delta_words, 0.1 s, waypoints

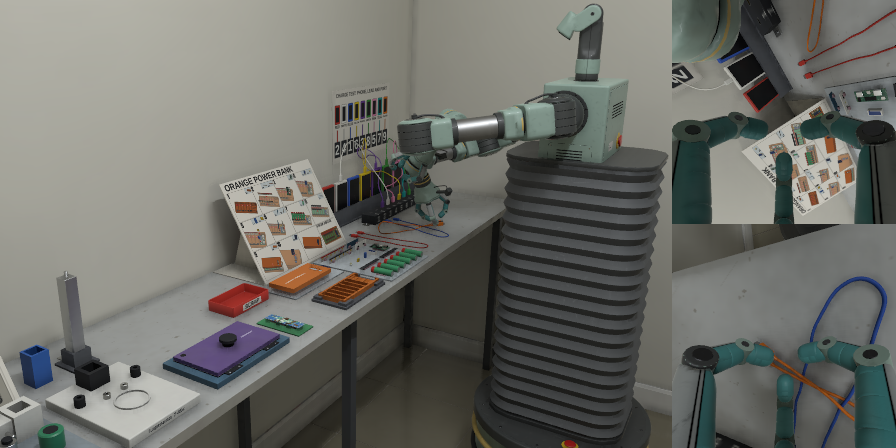R 349 649 2178, 37 91 17, -86 41 -32, 29, tips 0 -20 132, 21 12 134, -20 13 135. L 196 441 2020, -61 68 40, 58 73 -37, 36, tips 0 26 133, 22 -13 133, -23 -13 133. Base. Camera 679, 0 29 96, 100 0 0

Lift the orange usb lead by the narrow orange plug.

R left 1 up 20 near 4 tipnear 4 cw 24 tipleft 22 close 5t500500500i497499499m502498498 L right 1 tipaway 0 close 1t500500500i500500500m500500500 B500500500
